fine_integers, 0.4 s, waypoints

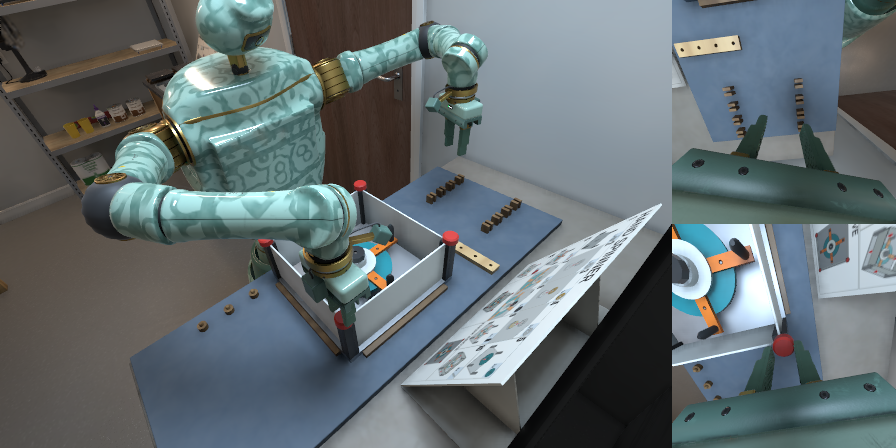R 595 -147 973, 0 1 -100, 100 -1 0, 28. L 428 366 1000, 0 0 -100, -94 34 0, 46. Base. Camera 893 -313 1452, -65 40 -65, 62 78 -13
59493,-14656,97340,-22302,-22081,-144,2826,42839,36639,100024,18004,-25741,4,4633,0,0,0

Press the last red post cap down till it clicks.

59528,-14662,97119,-22305,-22081,-155,0,42839,36636,100025,18004,-25742,4,4633,-3,-3,0
